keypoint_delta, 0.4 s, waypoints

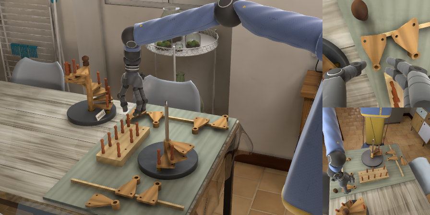R -164 916 1745, -7 98 -18, 77 -6 -63, 52, tips 0 -38 177, 15 36 178, -15 36 178. Base. Camera 1735, -1 46 89, 100 3 0

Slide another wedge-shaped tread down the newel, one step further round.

R502528502496501501503500496t500500500i500500500m500500500 B500500500
